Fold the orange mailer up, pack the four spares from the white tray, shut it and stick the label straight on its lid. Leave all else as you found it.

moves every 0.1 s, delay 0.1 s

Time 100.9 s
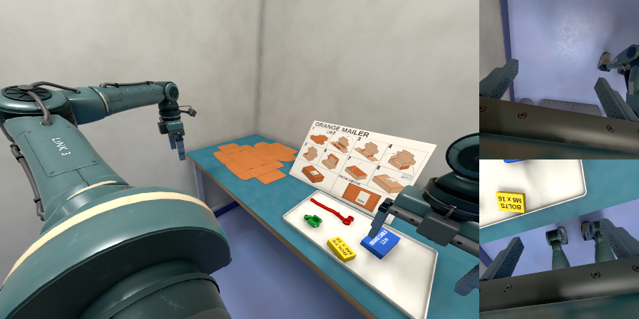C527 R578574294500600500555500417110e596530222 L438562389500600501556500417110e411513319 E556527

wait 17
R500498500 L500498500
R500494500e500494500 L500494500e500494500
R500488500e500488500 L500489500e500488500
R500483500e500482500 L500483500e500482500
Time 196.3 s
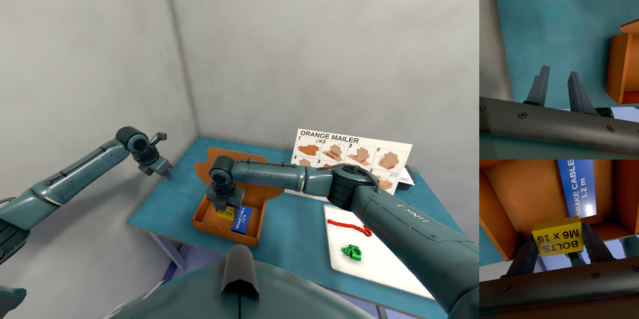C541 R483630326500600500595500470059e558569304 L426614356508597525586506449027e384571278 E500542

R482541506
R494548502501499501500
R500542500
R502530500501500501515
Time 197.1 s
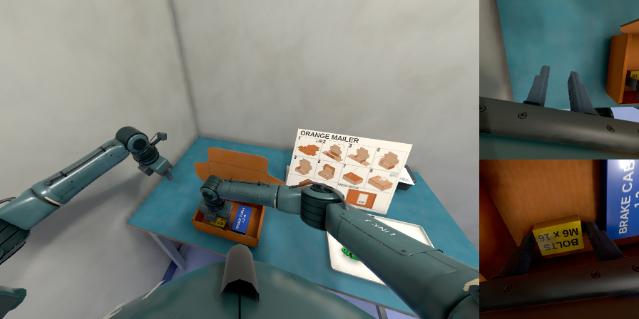C541 R477652328500600500596500472074e543578299 L426614356508597525586506449027e384571278 E500542

hold
R500475500e506487508
R502451500500500500497e514478514
R509440499501497500500e522474516
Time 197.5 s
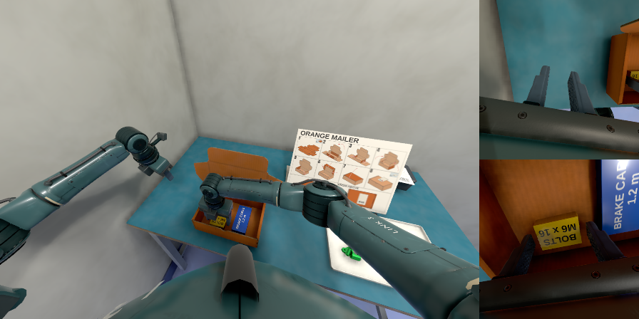C541 R477646328500600500596500472074e544577300 L426614356508597525586506449027e384571278 E500542

R520449496501493500500e530479512
R537468492501487500500e544485507
R553489488502482500500
R561500486502480500500
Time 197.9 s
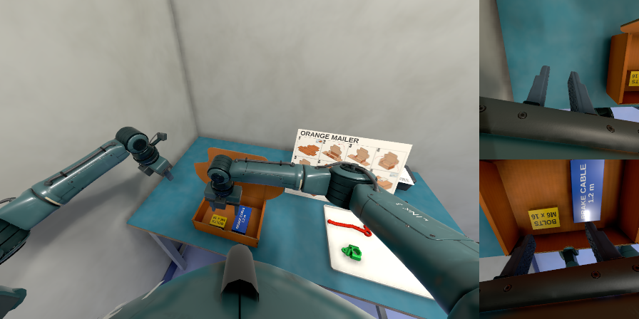C541 R487629326499600502599501484071e557568305 L426614356508597525586506449027e384571278 E500542

R562501486503479500500
R562501486503479500500
R561501486502479500500e560486478
R560502486502479500500
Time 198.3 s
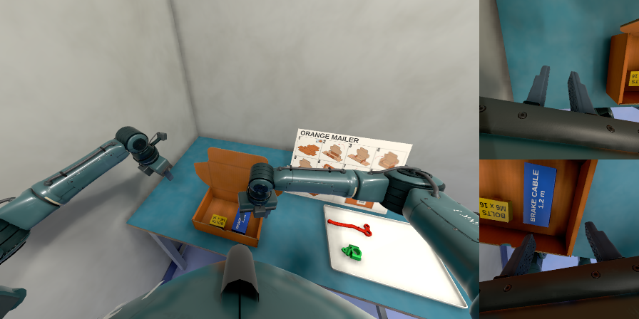C541 R513629320497600506599502514071e583566299 L426614356508597525586506449027e384571278 E500542

R561501486502479500500
R560501485502479500500
R560501486502479500500
R560501486502479501500
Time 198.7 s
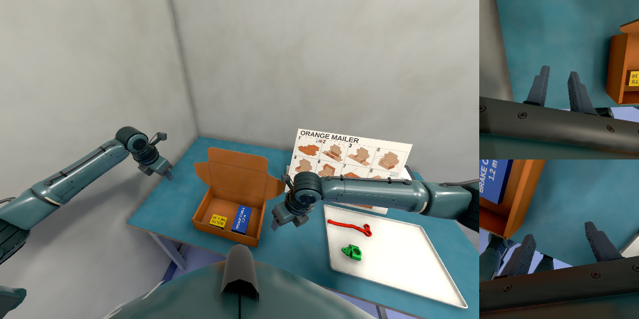C541 R535629314495600508592501540071e607559285 L426614356508597525586506449027e384571278 E500542

R560501486502479502500
R561501485502479501500
R560501485502479501500
R559500485502479502500
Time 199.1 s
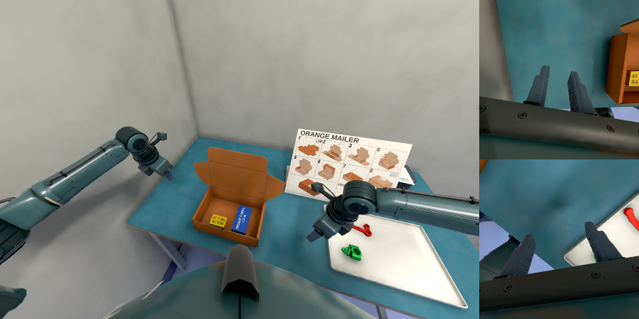C541 R563629307490599509573501568071e624551263 L426614356508597525586506449027e384571278 E500542

R560500485502479502500
R560501485502479502500
R560501486502478502500
R560501486502478502500
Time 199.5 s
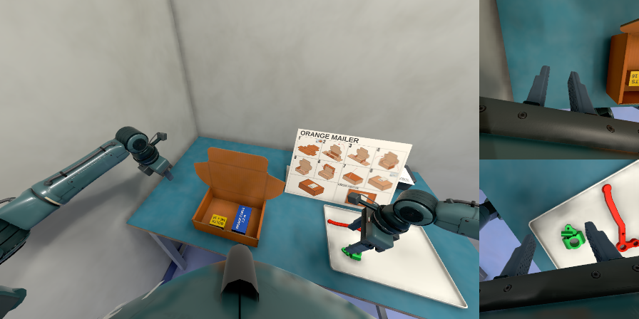C541 R588630300484598508550501586071e630542241 L426614356508597525586506449027e384571278 E500542

R556500486501480502500
R536500491501487501500
hold
hold
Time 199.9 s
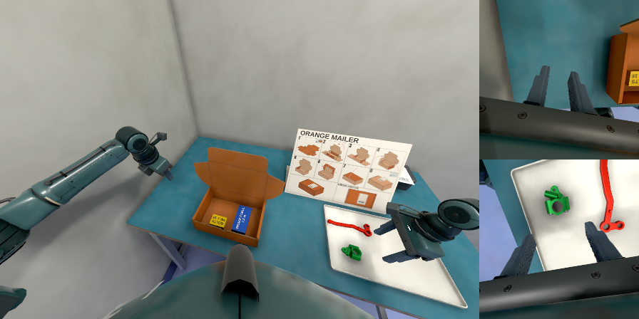C541 R606630296479598506529500596071e630537230 L426614356508597525586506449027e384571278 E500542

hold
hold
hold
R488521505500497500500
R477541509500495500500
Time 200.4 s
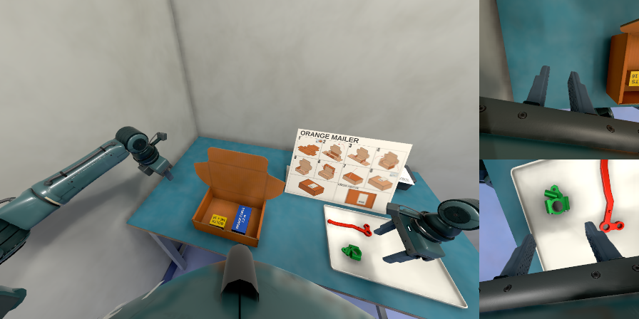C541 R606630296480598506529500596071e631537230 L426614356508597525586506449027e384571278 E500542

R476551509500496500500
R484548506500498500500e495521535
R490535502
R495519502501500500460 L500500500
